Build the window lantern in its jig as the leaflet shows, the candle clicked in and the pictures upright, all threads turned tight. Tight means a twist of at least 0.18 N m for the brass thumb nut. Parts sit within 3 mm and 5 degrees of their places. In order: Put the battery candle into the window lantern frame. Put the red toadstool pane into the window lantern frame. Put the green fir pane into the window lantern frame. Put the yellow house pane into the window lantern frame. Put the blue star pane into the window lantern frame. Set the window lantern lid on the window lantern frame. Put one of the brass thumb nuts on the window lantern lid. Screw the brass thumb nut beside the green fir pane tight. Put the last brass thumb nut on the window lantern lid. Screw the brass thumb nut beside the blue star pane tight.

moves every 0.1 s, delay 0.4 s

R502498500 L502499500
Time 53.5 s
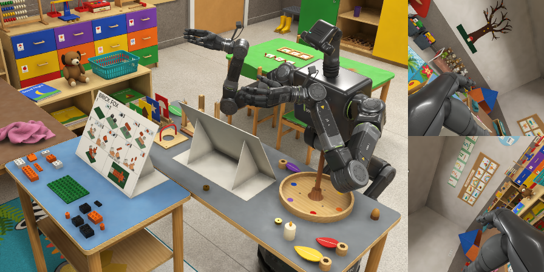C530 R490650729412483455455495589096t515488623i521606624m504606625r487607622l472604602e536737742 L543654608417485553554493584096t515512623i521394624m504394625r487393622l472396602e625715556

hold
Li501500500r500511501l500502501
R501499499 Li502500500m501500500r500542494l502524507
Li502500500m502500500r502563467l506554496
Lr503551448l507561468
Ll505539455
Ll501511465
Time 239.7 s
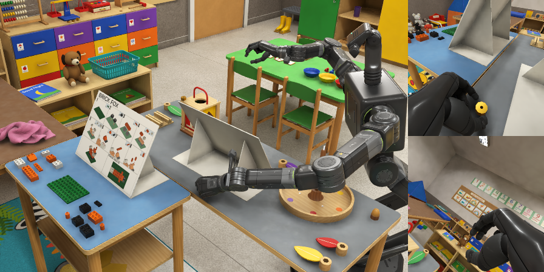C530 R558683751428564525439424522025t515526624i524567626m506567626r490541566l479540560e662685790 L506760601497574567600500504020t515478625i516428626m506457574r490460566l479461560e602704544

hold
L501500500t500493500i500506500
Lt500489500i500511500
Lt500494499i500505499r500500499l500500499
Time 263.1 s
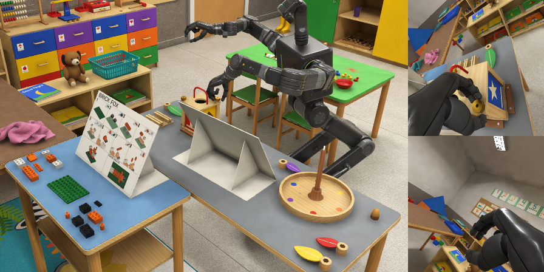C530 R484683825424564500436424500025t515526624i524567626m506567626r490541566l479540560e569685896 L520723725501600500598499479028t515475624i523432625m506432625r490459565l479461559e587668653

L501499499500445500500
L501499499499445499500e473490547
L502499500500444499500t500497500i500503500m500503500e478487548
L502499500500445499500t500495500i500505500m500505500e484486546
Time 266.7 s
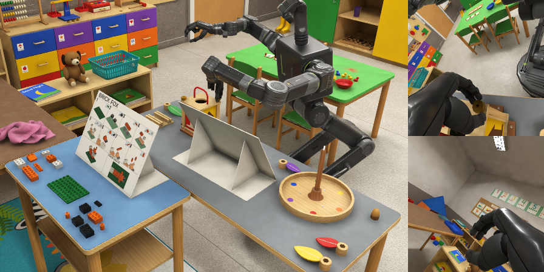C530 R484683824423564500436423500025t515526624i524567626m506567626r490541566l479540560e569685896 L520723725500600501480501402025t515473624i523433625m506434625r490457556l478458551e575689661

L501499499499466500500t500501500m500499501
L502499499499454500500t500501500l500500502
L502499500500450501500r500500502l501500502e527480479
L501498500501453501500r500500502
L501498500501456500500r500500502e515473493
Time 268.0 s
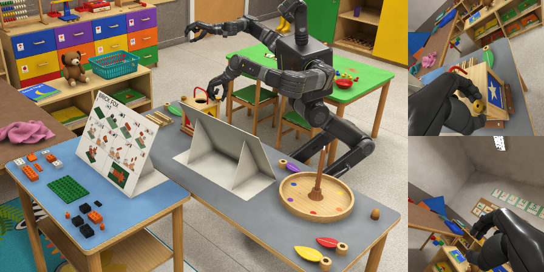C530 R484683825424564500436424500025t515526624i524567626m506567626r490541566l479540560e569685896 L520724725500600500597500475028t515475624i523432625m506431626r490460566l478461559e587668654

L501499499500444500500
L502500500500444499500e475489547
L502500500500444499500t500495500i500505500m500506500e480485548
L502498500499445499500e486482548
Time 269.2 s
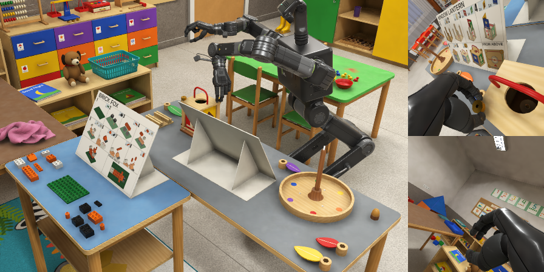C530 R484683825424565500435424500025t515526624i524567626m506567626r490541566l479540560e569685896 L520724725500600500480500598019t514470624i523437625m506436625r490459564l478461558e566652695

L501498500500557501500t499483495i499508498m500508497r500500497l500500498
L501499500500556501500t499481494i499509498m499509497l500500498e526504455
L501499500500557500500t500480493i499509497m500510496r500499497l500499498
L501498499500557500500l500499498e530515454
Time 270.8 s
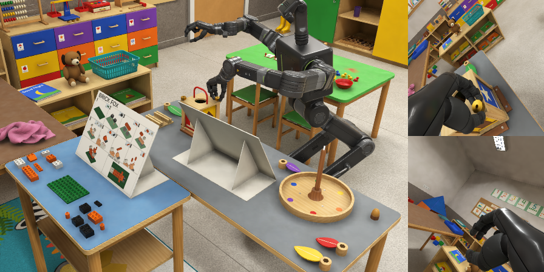C530 R484683825424564500436424500025t515526624i524567626m506567626r490541566l479540560e569685896 L520723725500600500553500415017t515470624i524438625m506437625r490457555l478458551e586681651

L501498500500517500500t500501500i500499500m500499500
L501498500500506500500t499502500i500498500m500498500
Lt499502500i500498500m500497500
Li500498500
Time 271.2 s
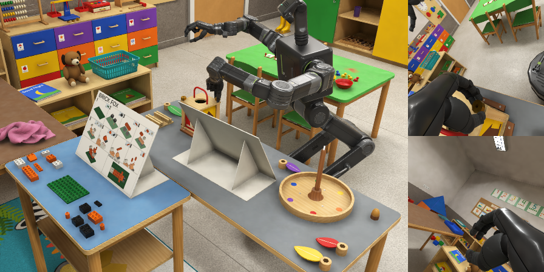C530 R484683825424564500436424500025t515526624i524567626m506567626r490541566l479540560e569685896 L520724725500600501491501400019t516470624i524437625m506436625r490457555l478458551e576688659

L502499499499498500500
L502499499499488500500m500499500r500501502l500501501
L501499499500475500500t500501500i500499500m500499500r500503503
L501500499500461500500i500498500r500500505l500501504e524491478
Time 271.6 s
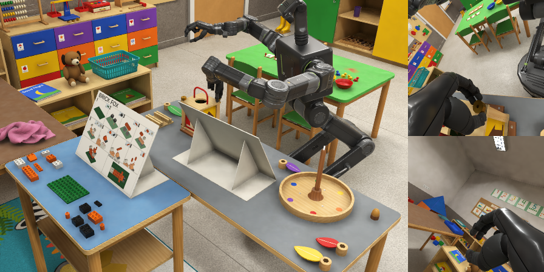C530 R484683825423564500436423500025t515526624i524567626m506567626r490541566l479540560e569685896 L520723725500600501481501402024t515473624i524434625m506434625r490457555l478458551e575688660

L502500499500451500500r500501504l501503505
L502498500500451500500t500501500r500500507l501502506e526475482
L502498500501454500500r500501505
L501498500500457500500r500500504l500499503
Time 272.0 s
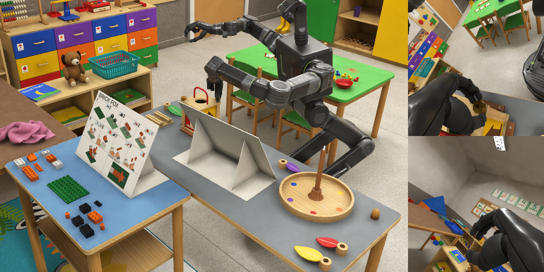C530 R484683825424564500436424500025t515526624i524567626m506567626r490541566l479540560e569685896 L520723725500600500506500400026t515474624i524433625m506432625r490459558l478459552e581686655

L501500500500457500500l500500502
L501499500500456500500e499472508
L501499500500455500500
L501498500500454501500e485476521
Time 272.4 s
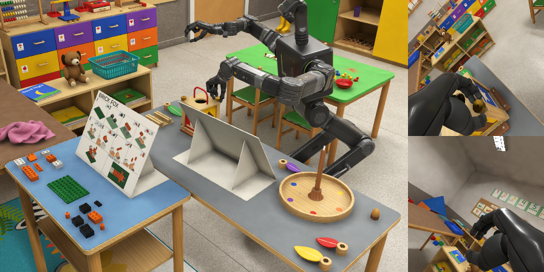C530 R484683825424564500436424500025t515526624i524567626m506567626r490541566l479540560e569685896 L520723725500600500568500427028t515475624i524432625m506432625r490460565l478461558e589676649

L500499500500451501500
L500499499500447500500e473481534
L500499499500444500500
L501498499500443500500m500499500e469489545
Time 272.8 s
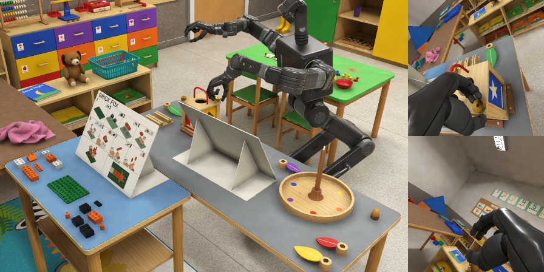C530 R484683825424564500436424500025t515526624i524567626m506567626r490541566l479540560e569685896 L520724725501600500598499481028t515475624i524432625m506432625r490460566l478461560e586666655

L501499500500444500500
L502499500500444499500t500499500m500501500e474497545
L502500500500444499500t500496500i500503500m500504500e481491544
L502500500500445499500e487485546
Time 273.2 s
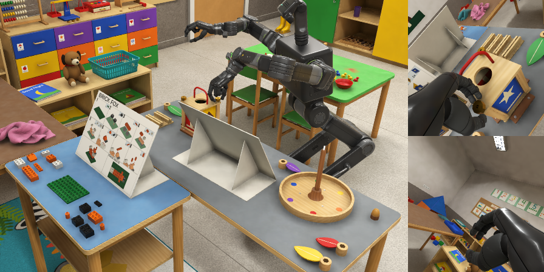C530 R484683825424564500436424500025t515526624i524567626m506567626r490541566l479540560e569685896 L520723725500600500584500555028t515475624i524432625m506432625r490460566l478461560e575660671

L502499500500454500500t500499500m500505500e492485540
L501499500500466500500t500501500i500503500e495493526
L501498499500489500500t500502500i500503501m501500500
L501499499501513500500t500498499i500499500m500502499
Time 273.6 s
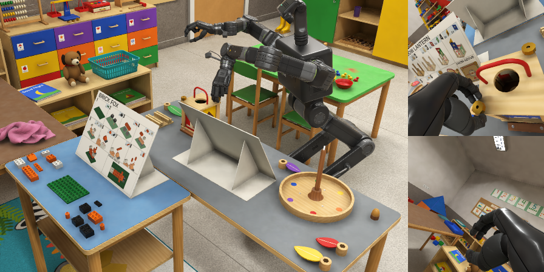C530 R484683825423564500436423500025t515526624i524567626m506567626r490541566l479540560e569685896 L520724725500600500517500598025t515473624i524433625m506434625r490460566l478461560e567656689

L501499499501535500500t501488498i499502499m500506498r500500498l501500498
L501498500500549500500t502480494i499506497m499509496r500500497
L502498500500556500500t501480494i499507498m500509496l501499497
L501499499500556501500t500480493i499507498m500511495r500500497
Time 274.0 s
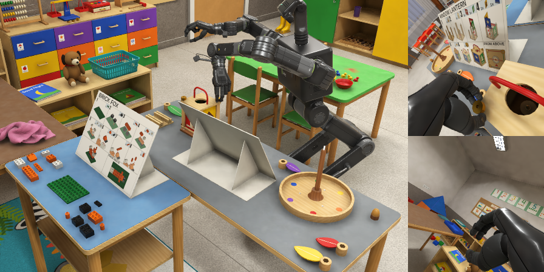C530 R484683825424564500436424500025t515526624i524567626m506567626r490541566l479540560e569685896 L520724725500600500483500599023t515474624i524436626m506436625r490460566l478461560e566653694

L501498499500557501500r500500497l501500497e525502455
L501498499500556500500r500500497l500500498
L501498499501557500500r500500497l500500498e529514454
L501499499501556500500r500500497l500500498
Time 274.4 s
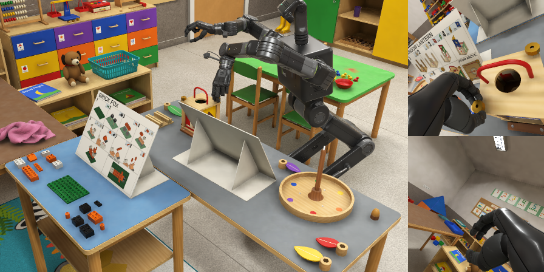C530 R484683825424564499436424500025t515526624i524567626m506567626r490541566l479540560e569685896 L520724725501600500551500586017t517469624i524437624m506437625r490460563l479461557e573651680

L501498499501552501500e526519464
L500498499501547501500t499481494r500499498l500499498
L500498500501544500500
L500498500501541500500
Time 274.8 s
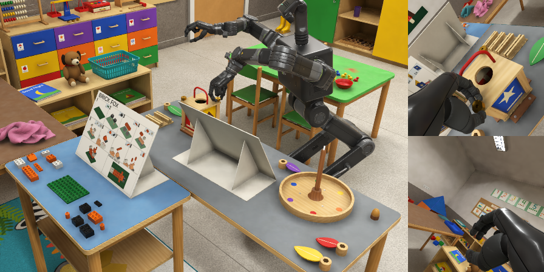C530 R484683824424564499436424500025t515526624i524567626m506567626r490541566l479540560e569685896 L520724725501600500598499521017t517469624i524437624m507437625r490460560l479460554e585656661

L500498500501540500500t498484494i499505498m499510496r499499499l500499499
L500498499501540501500t498482494i499506498e493540492
L501499499500542501500t498484494i499505498l500499499e485553497
L501500498500546500500t498483494i499506499r500499499e478550507
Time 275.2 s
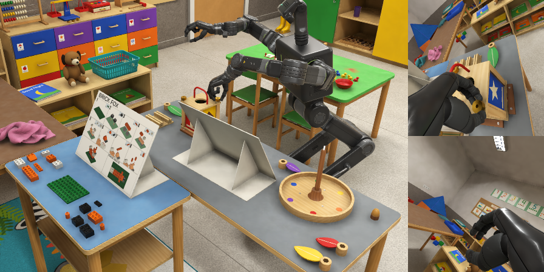C530 R484683825423564500436423500025t515526624i524567626m506567626r490541566l479540560e569685896 L520724725501600500589499454017t517469624i524437624m507437625r490459557l478459552e590665652

L501499499500552500500t498481493i499507498m500511495
L501498500501550500500t499490497i500503499m500506498
L501499501500541500500t500500501i500500499m500501500r500501501
L501498501500526500500t500501500i500499500m500499500
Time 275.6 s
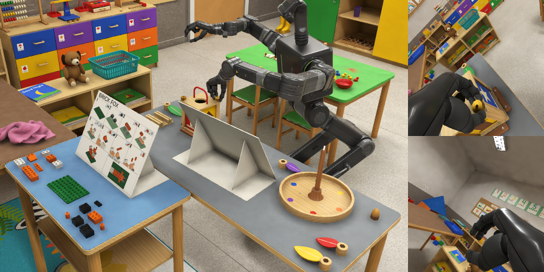C530 R484683825424564500436424500025t515526624i524567626m506567626r490541566l479540560e569685896 L520724725500600500548500412017t516469624i523437624m506437625r490458557l478458551e585683651

L501498500500512500500t500501500i500498500m500498500
Lt499501499i500498500m500497500
Lt499501499i500498500
L501499500499500500500i500499500
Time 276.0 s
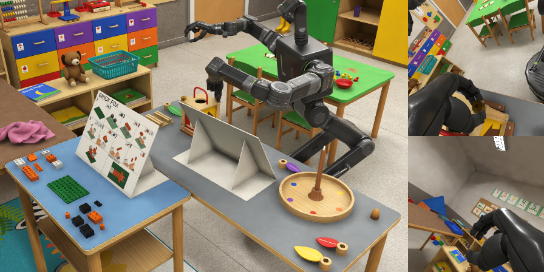C530 R484683825424564500436424500025t515526624i524567626m506567626r490541566l479540560e569685896 L520724725500600501487501401019t517471624i524436624m506436625r490458556l478458551e576689660

L501499500499496500500i500501500
L502500500499485500500e509496491
L502500499500472500500
L502499499500458501500
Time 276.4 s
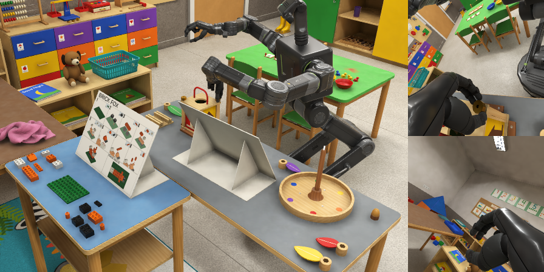C530 R484683825424564500436424500025t515526624i524567626m506567626r490541566l479540560e569685896 L520723725500600501481501402024t517472624i524434624m506434625r490459557l478458551e575689660

L501499499500451500500t500501500m500499499r500500501l500501501e527483478
L501498499500451500500i500499501m500499500r500500502l500502502e523474484
L501499500501455500500
L501500500501457500500m500499500l501500502e511474497
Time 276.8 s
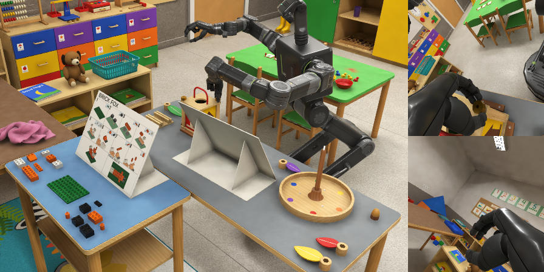C530 R484683825424564499436424500025t515526624i524567626m506567626r490541566l479540560e569685896 L520724725500600500509500400024t517473623i524435624m506433625r490459557l478458551e581687654

L501499500500457500500t499501501i500499500r500501503l501500502
L501498500500457500500i500498500r500502503e497474509
L501499500500455500500r500502503l500500502
L501499499500453500500r500500502l500500502
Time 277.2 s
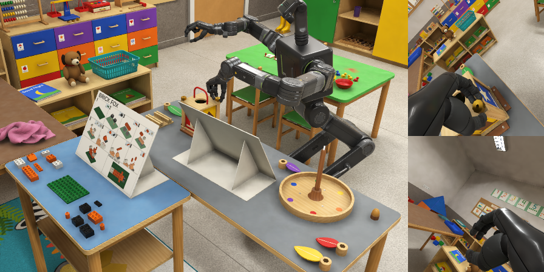C530 R484683825424564500436424500025t515526624i524567626m506567626r490541566l479540560e569685896 L520724725500600500571500429026t516474623i524434625m506432625r490459559l478460553e589676649

L501499500500449500500r500500502e476480529
L501499500500446500500r500500502l500500502
L500498500500444501500r500500502e469483543
L500499499500444500500l500500502
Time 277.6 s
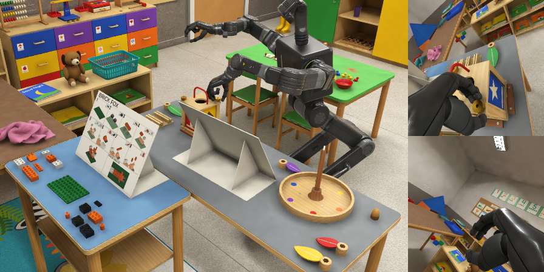C530 R484683825424564500436424500025t515526624i524567626m506567626r490541566l479540560e569685896 L520724725501600500599499485028t516475624i524432625m506432625r490461562l478460555e585667655

L501499499500444499500r500499502e472493546
L502499500500444499500t499497500i500502500m500502500l501501502e477489548
L502499500499444499500t499495500i500504500m500504500e482487548
L502498500499446499500t500495500i500504500e488485545
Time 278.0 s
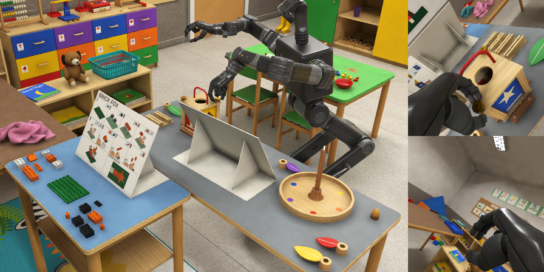C530 R484683825424564500436424500025t515526624i524567626m506567626r490541566l479540560e569685896 L520724725499600501581500559028t516475624i524432625m506432625r490460564l478460557e574661671

L502499500500456500500t501500500i500504500m500504500e491492534
L501498500500470501500t501494499i500501500m500501500r500500499
L501500499501494500500t501486496i499504498m500504498r500500497l500500498
L501500499501518499500t502478493i498508497m500508496
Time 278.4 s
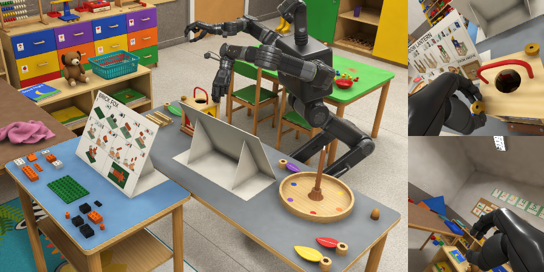C530 R484683825424564500436424500025t515526624i524567626m506567626r490541566l479540560e569685896 L520724725500600500514500599023t514473625i524435625m506434625r490460566l479461559e566656690

L501499499500538500500t502483494m500507497r500500497l501500497
L501499499500550500500t501486495i499506498m500505498r500500497
L501499499500556500500t501488496r500500497l501499497
L501498499500557500500t501485495i499507498m500506498r500500497e523496460
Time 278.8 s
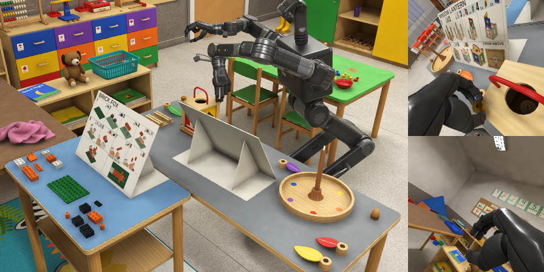C530 R484683825424564500436424500025t515526624i524567626m506567626r490541566l479540560e569685896 L520724725500600500485500599018t515469624i524436625m506436625r490460564l479461558e566655692

L501498499501556501500t501483494i499507498r500500497l500500498
L501499499501556501500t501480493i499509497m500507497l500500498e529507454
L501499500501557500500t501481494r500499497l500500498
L500499500500556500500t501480493i499510497m500509496l500499498e528518459
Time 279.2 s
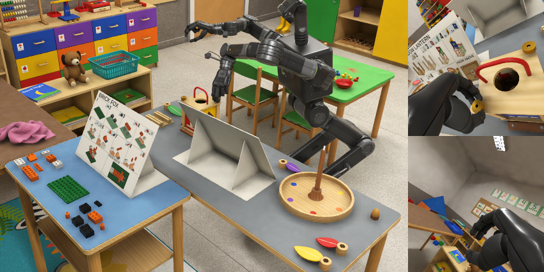C530 R484683825423564499436423500025t515526624i524567626m506567626r490541566l479540560e569685896 L520724725501600500555500584017t515469624i523437624m506437624r490460561l479460555e573653679

L500498499501552501500m500509497
L500498499501546501500
L500499499501542500500m500508497r499499499l500499499
L500498500501541500500
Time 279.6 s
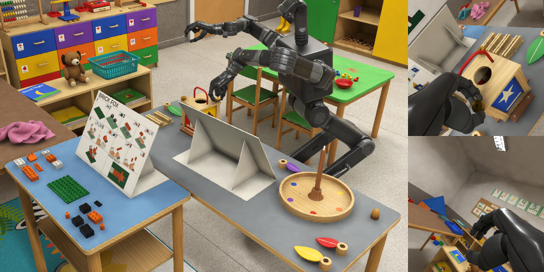C530 R484683824424564500436424500025t515526624i524567626m506567626r490541566l479540560e569685896 L520724725501600500599499517017t515469624i524437624m506437624r491459558l479460553e585658660

L500498500501539500500
L500498500501541500500r500498499e491543494
L501499500500543500500e484553499
L501500499500547500500e478547509
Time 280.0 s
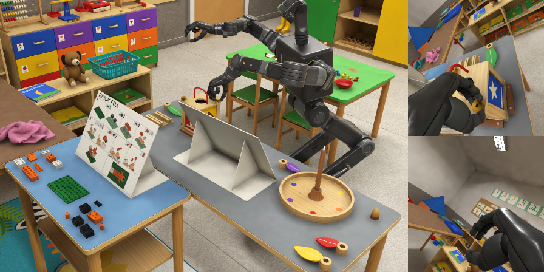C530 R484683824424564499436424500025t515526624i524567626m506567626r490541566l479540560e569685896 L520724725500600500588499452016t515469624i524437624m506437624r490459556l478459551e590667651

L501499500500553500500t501482494i498508498m500507497
L501498500501548500500t500492498i499504499m500503499
L501498501501538499500t500501500i500500499m500499500
L501498501500523499500i500499500
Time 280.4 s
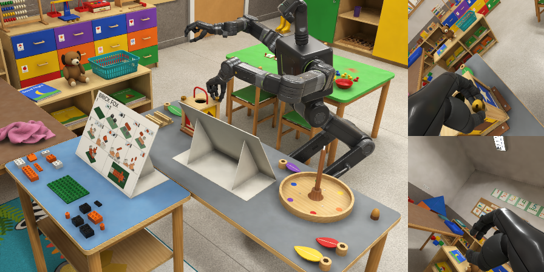C530 R484683824424564500436424500025t515526624i524567626m506567626r490541566l479540560e569685896 L520724725500600499545499411016t515469624i524437625m506437624r490457556l478458551e584685652

L502498501500510500500t499501500i500499500m500498500
Lt499501500i500498500m500498500
Lt499501500m500498500
Lt499501499
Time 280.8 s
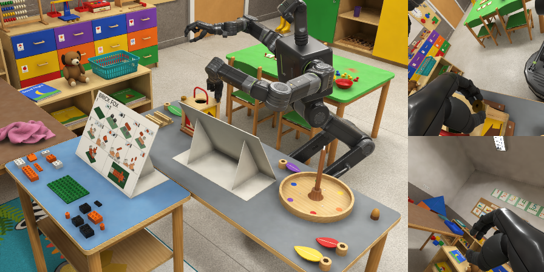C530 R484683825424564500436424500025t515526624i524567626m506567626r490541566l479540560e569685896 L520724725500600501485501401019t516470624i524436624m506436625r490457555l478458551e575690660

hold
L501500499500496500500
L501500499500486500500e508496491
L501499499499474500500
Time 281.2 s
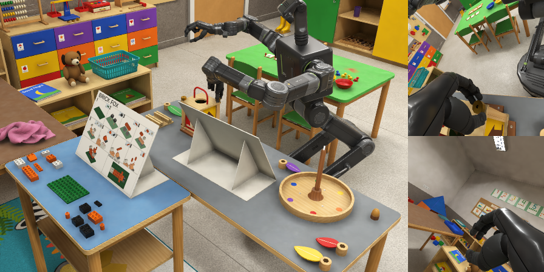C530 R484683825423564500436423500025t515526624i524567626m506567626r490541566l479540560e569685896 L520724725500600501481501402023t516472624i524434624m506434625r490457555l478458551e575690660

L501499499499460500500r500501501l500500501
L502499499500451500500t500501501i500499501m500499501r500500503l500501504e527484478
L502499499501451500500t500502501i499498501m500498501r500501504l500501503e526475482
L502498500501454501500r500502507l501502505
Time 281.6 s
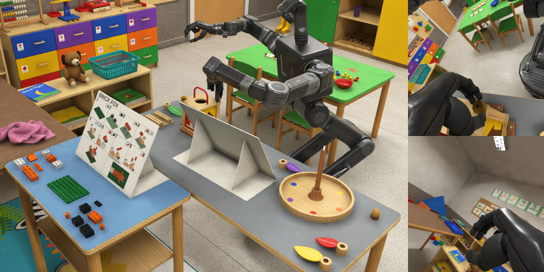C530 R484683825424564500436424500025t515526624i524567626m506567626r490541566l479540560e569685896 L520724725500600500494500400024t515473623i524434624m506434625r490457555l478458551e578688657

L501499500501456500500m501499500l500501503
L501499500501457500500r500500503l500500503
L501499500500457500500r500500502l500500502e497473509
L501499500500455500500r500500502
